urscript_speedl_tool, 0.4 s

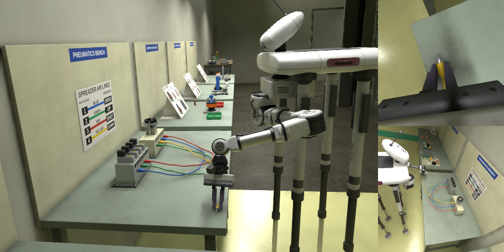R 79 605 1054, -12 90 -41, -96 0 27, 15. Base. Camera 1420, -1 26 97, 100 5 0

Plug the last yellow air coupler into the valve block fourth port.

speedl(in_tool([0.003, 0.014, -0.044, -0.01, 0.00, 0.02]), a=5)
rq_move(255)
set_base([0.000, 0.000, 0.000])
